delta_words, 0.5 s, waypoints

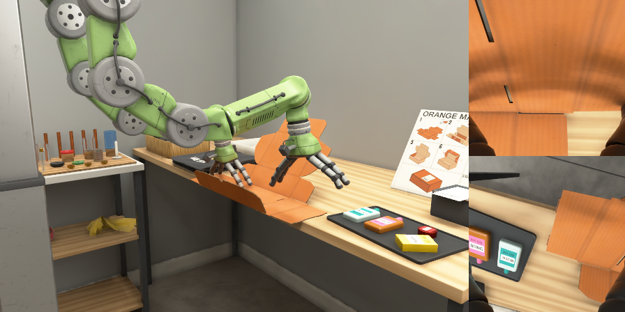R 194 298 994, 17 99 -3, -75 14 65, 126, tips 19 -101 127, 18 102 129, -18 102 129, -18 -102 129. L -17 392 1386, 18 98 11, -55 1 83, 126, tips 18 101 127, 18 -102 128, -18 -102 129, -18 101 130. Base. Camera 1211, 0 21 98, 100 1 0

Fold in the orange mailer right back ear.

R right 92 down 33 away 19 tipaway 3 cw 28 tipright 5t500499499i500500500m500500500r500500500 L left 4 down 13 near 2 cw 1t500496503i500510506m500500500r500502499 B500500500
